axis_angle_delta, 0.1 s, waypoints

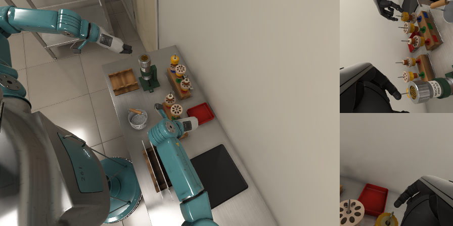R 531 -39 167, 15 34 -93, 92 -40 0, 35, tips 16 12 124, 15 81 126, 7 43 69. L 474 350 271, 58 32 -74, -50 87 -1, 14, tips 15 -26 125, 16 -67 126, 6 -44 74. Base. Camera 317 -204 822, 26 32 -91, 84 -53 5

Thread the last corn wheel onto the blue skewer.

right position: -2.5 -4.2 5.5; rotation: -0.12 -0.06 -0.99 0.7; gripper: 3.7; thumb: 0.0 -0.1 0.0; index: 0.0 0.1 0.0; middle: 0.0 0.1 0.4
left position: 0.0 -0.1 0.1; rotation: 0.96 0.28 0.05 0.9; gripper: 1.4; thumb: 0.0 0.0 0.0; index: 0.0 0.0 0.0; middle: 0.0 0.0 0.0
base: 0.0 0.0 0.0
